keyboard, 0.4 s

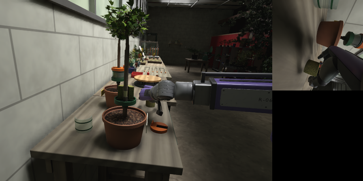R 87 290 784, 33 52 78, -92 -1 39, 41, tips 15 7 122, 15 89 122, 6 37 87, -8 32 79, -18 32 70. Base. Camera 1180, 2 29 96, 100 -5 0

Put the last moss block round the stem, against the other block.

> d2 r1 w7 k1 e3
